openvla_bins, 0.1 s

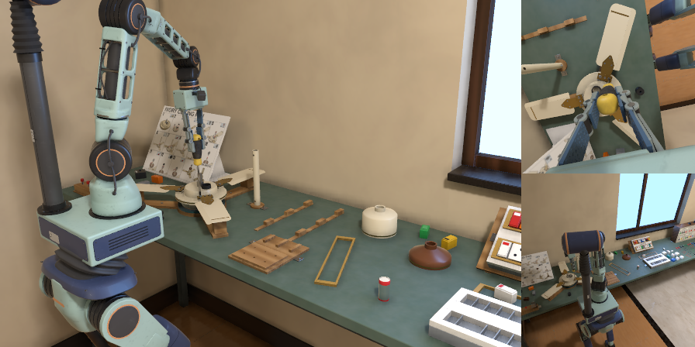R -212 -97 1689, 8 96 28, -67 26 -70, 31. Base. Camera 689, -3 -95 -31

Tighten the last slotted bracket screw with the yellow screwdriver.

128 128 128 129 169 142 40 128 128 128
